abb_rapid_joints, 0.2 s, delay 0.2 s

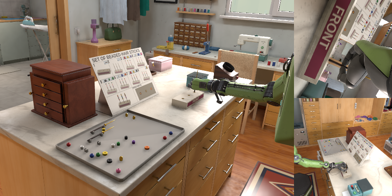R joints 9 56 58 4 -27, 554 -706 86, 49 -85 -18, 87 49 4, 0, tips 19 37 106, 19 54 108, 7 45 64, -10 42 57. Torso joints 711. Base. Camera 172 731 551, 40 -84 -36, -89 -44 4
MoveAbsJ [9.4,55.5,58.3,3.5,-26.8], vmax, fine, tool0;
g_MoveTo 0.0;
Set_thumb [19.0,37.1,105.9];
Set_index [19.2,53.7,107.6];
Set_middle [6.8,44.8,64.4];
Set_ring [-9.9,42.2,57.5];
Set_torso [710.8];
Set_base [0.0,0.0,0.0];

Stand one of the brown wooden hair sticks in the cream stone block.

MoveAbsJ [10.4,54.0,55.7,5.6,-28.6], vmax, fine, tool0;
Set_thumb [19.8,41.1,104.1];
Set_index [19.8,50.0,105.7];
Set_ring [-9.9,41.5,58.3];
